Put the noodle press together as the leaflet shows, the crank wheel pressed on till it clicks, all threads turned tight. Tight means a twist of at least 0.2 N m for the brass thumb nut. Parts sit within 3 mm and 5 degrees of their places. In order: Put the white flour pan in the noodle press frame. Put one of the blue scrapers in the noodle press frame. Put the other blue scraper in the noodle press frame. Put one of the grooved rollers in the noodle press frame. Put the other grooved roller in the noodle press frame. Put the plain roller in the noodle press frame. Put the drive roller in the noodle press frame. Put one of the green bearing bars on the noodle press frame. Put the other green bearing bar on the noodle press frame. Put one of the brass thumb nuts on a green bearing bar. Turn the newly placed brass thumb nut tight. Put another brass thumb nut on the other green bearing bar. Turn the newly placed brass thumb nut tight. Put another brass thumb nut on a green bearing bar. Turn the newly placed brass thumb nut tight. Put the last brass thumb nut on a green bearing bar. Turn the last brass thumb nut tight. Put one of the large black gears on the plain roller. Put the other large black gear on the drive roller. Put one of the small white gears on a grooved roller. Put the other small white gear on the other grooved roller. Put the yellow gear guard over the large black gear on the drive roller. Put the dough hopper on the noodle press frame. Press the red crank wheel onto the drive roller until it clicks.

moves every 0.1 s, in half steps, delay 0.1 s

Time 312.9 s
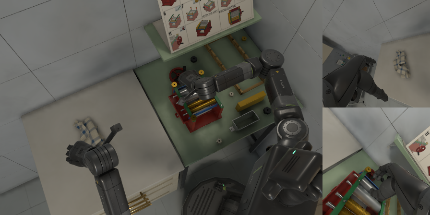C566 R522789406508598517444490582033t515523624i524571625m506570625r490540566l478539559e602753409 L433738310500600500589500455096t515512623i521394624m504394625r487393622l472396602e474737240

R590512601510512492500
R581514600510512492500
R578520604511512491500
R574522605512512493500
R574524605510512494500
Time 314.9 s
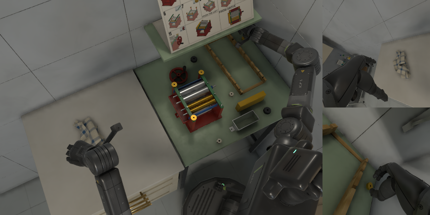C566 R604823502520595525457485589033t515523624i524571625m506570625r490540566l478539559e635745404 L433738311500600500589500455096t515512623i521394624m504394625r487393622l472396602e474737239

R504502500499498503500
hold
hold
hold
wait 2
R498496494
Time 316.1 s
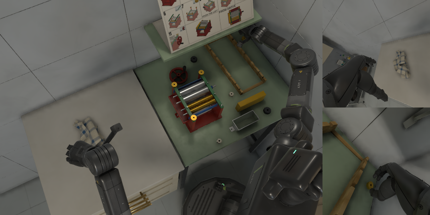C566 R604824503519595524456486589033t515523624i524571625m506570625r490540566l478539559e634747405 L433738310500600500589500455096t515512623i521394624m504394625r487393622l472396602e474737239

R500504496494500496500
R498510496491500495500
R501512497491500495500
R502512499491500495500
R502512499490500496500
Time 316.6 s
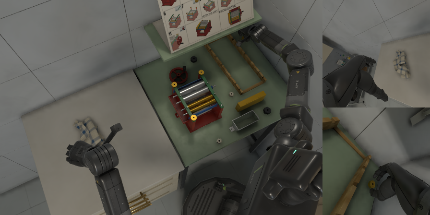C566 R605828503522596518456494589033t515523624i524571625m506570625r490540566l478539559e630750405 L433738310500600500589500455096t515512623i521394624m504394625r487393622l472396602e474737239

R502510499491500495500
R499508498492500497500
hold
hold
hold
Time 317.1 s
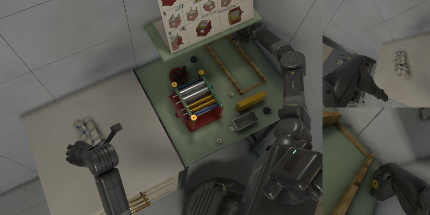C566 R605830503525596512456500590033t515523624i524571625m506570625r490540566l478539559e626754406 L433738310500600500589500455096t515512623i521394624m504394625r487393622l472396602e474737239

Rt500502500i500497500m500497500
R500496496499500498500t500505500i500495500m500495500
Ri500495500m500495500
Rt500504500i500495500m500495500
Rt500504500m500497500
Rt501507498i500496499m500496498
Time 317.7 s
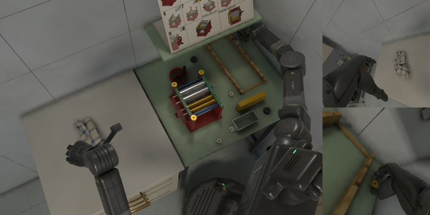C566 R605830503525596512456501590022t515528624i524564625m506565626r490540566l478539559e626754406 L433738310500600500589500455096t515512623i521394624m504394625r487393622l472396602e474737239

Rt502523492i498490496m500489495r500500497l501501498
Rt504534485i497484494m499484492
Rt503530488i498486495m499485493r500500497l501501497
R501488497i498485495m499484493r500500497
R501480497t502526490i499486496m500485494l500500498
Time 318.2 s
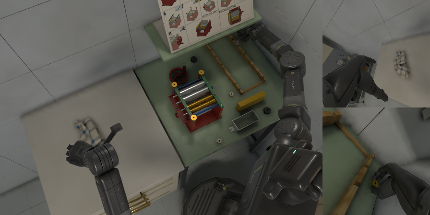C566 R605830503526596512456501590017t516531623i523562625m505564625r490540562l479540556e626754406 L433738310500600500589500455096t515512623i521394624m504394625r487393622l472396602e474737239

R501480497t501522492i499489496m500487495r500500497l500500498
R500488496t500514496i499494498m501492497l500500498
Rt500509498i499496499m501495498r500501497l500501498
Rt500507498i499498499m501496498l500501498
Rt500506499m500496499r500501497l500501498
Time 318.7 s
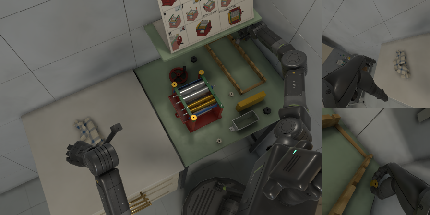C566 R605827503525596512456501590019t515529624i524562625m507564625r490541558l478541553e627752406 L433738310500600500589500455096t515512623i521394624m504394625r487393622l472396602e474737239

Ri500499500r500501498l500501498
Rt500509497i500497499m499495498
Rt500510497m500494498r499501499
Rt500510497i499495499m500493498
Rt500512497i499494499m500492497
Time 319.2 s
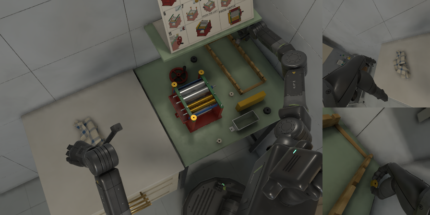C566 R605828503525596512456501590019t515530624i524562625m506564625r490542556l478542551e627752406 L433738310500600500589500455096t515512623i521394624m504394625r487393622l472396602e474737239

R500494496t501514496m499491496r500501500
R503494497
Rt501512497m500492498
Rt501511497i499496499m500493498
Rm500494498
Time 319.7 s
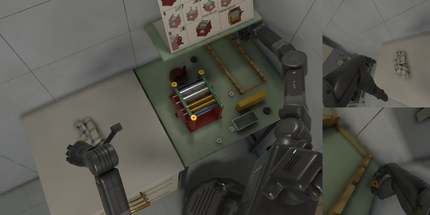C566 R605827503525596512456501590018t515529624i524562625m506564626r490543556l478542551e627752406 L433738310500600500589500455096t515512623i521394624m504394625r487393622l472396602e474737239

Rt500509498i499497499
Rt500508498i500498499m500495498
R495494498506494504500t500506498m500496498
R486492502515480509500t500506499r500500501l501499501
R478488500519470514500t500508498m500495498
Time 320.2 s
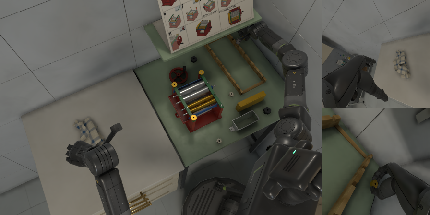C566 R604827503524596515453498588019t515529624i524562625m506564625r490543556l478542551e627752406 L432738310500600500589500455096t515512623i521394624m504394625r487393622l472396602e474737239

R476484495520466516500t501512497i499496499m500493498
R476480489519466514500t501514496i499495499m500492497r500500499
R476472478515464509500l500501499
R472462464510464504500
R467456453509466501500t501511498i499496499m499493498
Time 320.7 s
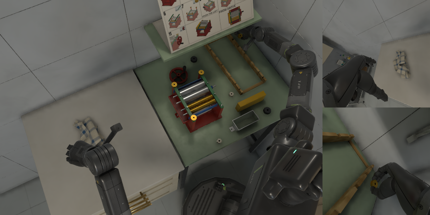C566 R597822501506594534429480567018t515529624i524562625m507564625r490543556l478542551e636747404 L433738310500600500589500455096t515512623i521394624m504394625r487393622l472396602e474737239

R462446429506464493500t501510498i499497499m499494498
R459434407502462484500t500509498
R460426389498464479500t500507498i500498499m500495498e527382476
R461428380496466476500t500505499i500499500m500496499r500500501l500500501e510376472
R462434377494466474500t500504499r500499502l501499502
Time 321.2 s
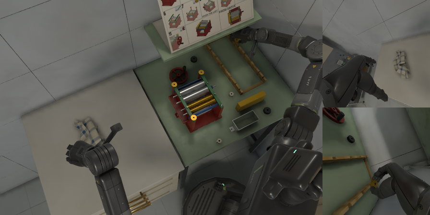C566 R588809482506592538412487545019t515529624i524562625m506564626r490543556l478542551e642727400 L433738310500600500589500455096t515512623i521394624m504394625r487393622l472396602e474737239

R457440373492464475500i500499500r500499503
R459448370489462479500t500504499m500497498l501499502
R457456366483458481500t500503499i500500499r500499502l500499502
R457466366480456482500r500499502l500499502e508460473
R457474366476454484500t500505499r500499502l500499502e508478482
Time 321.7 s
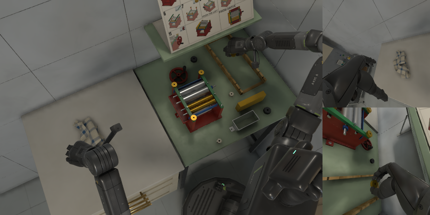C566 R577796447512594532401510510020t515528624i524563625m506564625r490541560l478540555e640699391 L433738310500600500589500455096t515512623i521394624m504394625r487393622l472396602e474737240

R458480368477448486500t500509498i499497500m500495499r500500501e511494489
R457480371480442489500t501516496i499494499m500492497r500501499l501501499e514506496
R460478378485438491500t501521493i498491497m499488495r500501498l501501498e513512501
R465476391491436493500t501518495i499492498m499489496r500500497l501501498e511518506
R471476404496434495500t501514496i499494499m500491497r500501497l500501498e510524509
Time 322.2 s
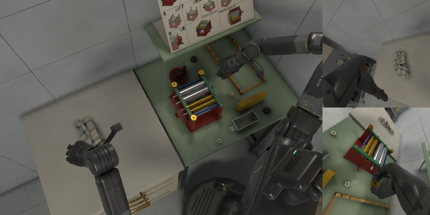C566 R567792419510597524408518466017t515530624i523562625m506564625r490542560l479540554e641698389 L433738310500600500589500455096t515512623i521394624m504394625r487393622l472396602e474737240

R473474414499434498500t500511497i500496499m500493497l500501498e509526511
R478476422501434502500t500509498i499497499m500494498r500501498e509530511
R479476429502436506500t500506498i500498499m500495498l500501499e508534514
R482480432499434509500t500505499i500499500e508544518
R486486436498434510500t500504499m500496499r500500501l500499501e501548523
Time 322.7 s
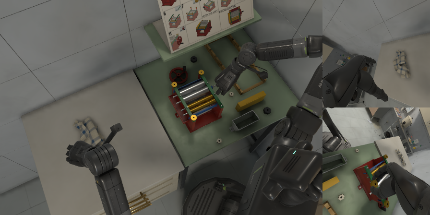C566 R560787399495596526440518422019t515529624i524562625m506564626r490543557l478542552e643704392 L433738310500600500589500455096t515512623i521394624m504394625r487393622l472396602e474737240

R491500443493436509500i499500500r500499502l501499502e496558528
R495514448487438510500t500504499m500497499r500499503l501499503e493570531
R503530460482446510500t500503499r500499503e488568529
R510542476477460507500l500499502
R512538488482476503500r500499502l500499502
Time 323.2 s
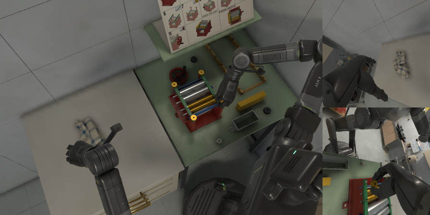C566 R558790387476597509486506401020t515528624i523563626m506564626r490541560l479541554e643718398 L433738310500600500589500455096t515512623i521394624m504394625r487393622l472396602e474737240

R507520495490490502500t500507498i500498499m500495498r499500501l500500501
R503502497t500510498i500496499m500494498r499501498l500501498
Rt500511497m500493497r500500497
Rt500513497i500495499m499492497r500501497
Rt500511497i499496499r500501497l500501498
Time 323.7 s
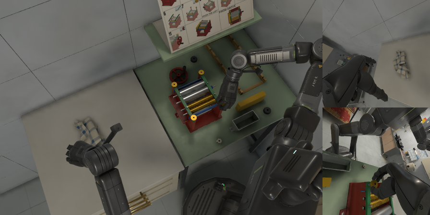C566 R560794385475597501493499400018t515529624i524562625m506564626r490541559l478541554e642724400 L433738310500600500589500455096t515512623i521394624m504394625r487393622l472396602e474737240

Rt500510498i499497499m500494497l500501498
Rt500508498i500498499r500501498
Rt500507498i500499499m500495498
Ri500499500
Rt500508498r500500501
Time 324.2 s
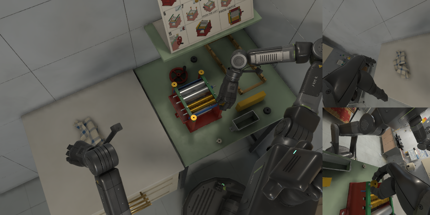C566 R560794386475597501493499400019t515529624i524562625m506564625r490543556l478542552e642724400 L433738310500600500589500455096t515512623i521394624m504394625r487393622l472396602e474737240

R501498497501498497500t500512497i499496499m500493497
R503496497501498493500r499500500
R504496498502500490500t500510498r500500499
Ri500497499
Rt500509498
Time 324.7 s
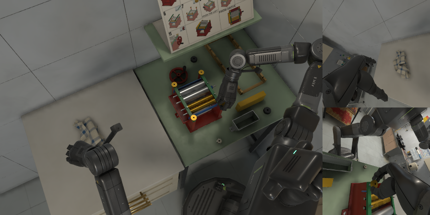C566 R560794386479598502493500400019t515529624i523561625m506563625r490543557l478542552e641725401 L433738310500600500589500455096t515512623i521394624m504394625r487393622l472396602e474737240

Rt500509498i500499500m499495498
Rt500508498
Rt500507499
Rt500506499m500496499r500500501l501499501
Rt500505499i500499500r500500502
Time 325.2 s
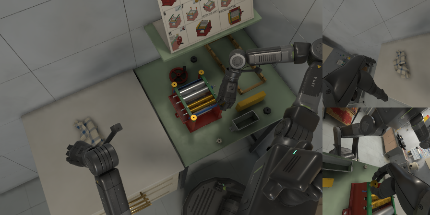C566 R560794386479598502493501400019t515529625i524562625m506564625r490543557l478542552e641726401 L433738310500600500589500455096t515512623i521394624m504394625r487393622l472396602e474737240

Rt500504499i500500499r500499502l501499502
Rt500503499m500497499r500499502l500499502
Rr500499503l500499502
Rt500504499i500500501l500499502
R501498497t500508498i499497500m500495498l501500501
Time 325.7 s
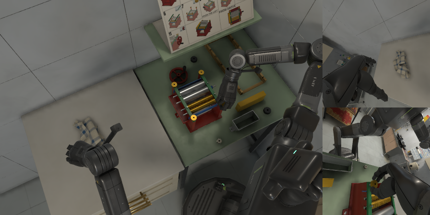C566 R560794386479598502493501400020t515528625i524563625m506564626r490541560l478540554e641726401 L433738310500600500589500455096t515512623i521394624m504394625r487393622l472396602e474737240

Rt500513496i499494498m500493497r500501499l500501499
Rt500511497i499495498r500500497l501501498
R501498497t500509497i500497499r500500497l500501498
Rt500510497r500501497l500501498
Rt501513496i499496499m500493497l500501498
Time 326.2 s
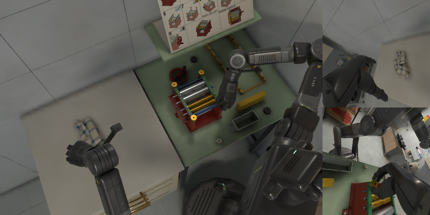C566 R560794386479598502493501400018t515529624i524561625m506564625r490541558l479541553e641726401 L433738310500600500589500455096t515512623i521394624m504394625r487393622l472396602e474737240

R501498497499500498500t501514496i499495499m500492497
Rt501514496r499501499
R501502497
R501506497t501513497
R501510497
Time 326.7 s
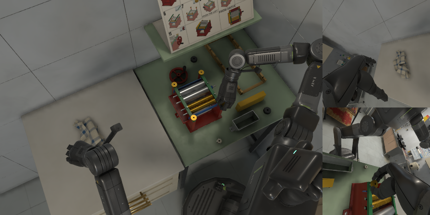C566 R560794386480598501493500400018t515530624i524561625m506564625r490543556l478542551e641726401 L433738310500600500589500455096t515512623i521394624m504394625r487393622l472396602e474737240

R501510497t500511498i499497499m500493498
R501506497t500509498m500494498
R501502497t500508498i500499499m500495498
Rt500506499i500500499m500496499
Rt500505499i500501500m500497499r500499501l500499501
Ri500500501m500496498r500499502l500499502
Rt500508498i500498500m500495498
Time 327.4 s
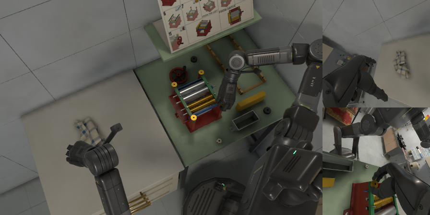C566 R560796386480598502493500400019t515529625i524562625m506564625r490543557l478541551e641727401 L433738310500600500589500455096t515512623i521394624m504394625r487393622l472396602e474737240

Rl501500500
Rt500507498
Ri500499500m499496499
R501500497500504500500m499495499
R501500497500514500500t501509497i499498499m500494498r500500499
R500500496500528500500
R500500494502544499500t501509498r500501498l500501499
